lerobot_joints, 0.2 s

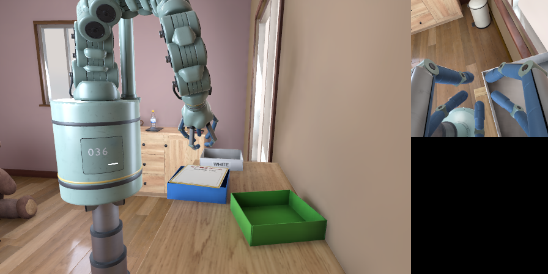R joints 0 14 -29 23 81 30 1, 217 312 81, -62 38 -68, 71 -8 -70, 34, tips 0 -23 191, 23 -7 191, 14 19 191, -14 19 191, -23 -7 192. Torso joints 373. Camera 957 -36 260, -88 43 -20, 44 90 2
{"j1.pos": -0.2, "j2.pos": 14.3, "j3.pos": -29.0, "j4.pos": 23.4, "j5.pos": 80.6, "j6.pos": 29.6, "j7.pos": 1.2, "grip.pos": 19, "thumb_x.pos": 0.0, "thumb_y.pos": -23.3, "thumb_z.pos": 191.4, "index_x.pos": 22.8, "index_y.pos": -7.4, "index_z.pos": 191.0, "middle_x.pos": 13.9, "middle_y.pos": 19.2, "middle_z.pos": 191.3, "ring_x.pos": -13.7, "ring_y.pos": 18.9, "ring_z.pos": 191.4, "little_x.pos": -22.5, "little_y.pos": -7.3, "little_z.pos": 191.5, "t1.pos": 372.6}

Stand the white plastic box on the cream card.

{"j1.pos": -0.9, "j2.pos": 15.0, "j3.pos": -28.9, "j4.pos": 23.5, "j5.pos": 81.1, "j6.pos": 28.9, "j7.pos": 0.5, "grip.pos": 19, "thumb_x.pos": 0.0, "thumb_y.pos": -23.5, "thumb_z.pos": 190.8, "index_x.pos": 23.0, "index_y.pos": -7.2, "index_z.pos": 191.0, "middle_x.pos": 13.9, "middle_y.pos": 19.3, "middle_z.pos": 191.2, "ring_x.pos": -13.6, "ring_y.pos": 19.0, "ring_z.pos": 191.4, "little_x.pos": -22.3, "little_y.pos": -7.3, "little_z.pos": 190.9, "t1.pos": 372.6}
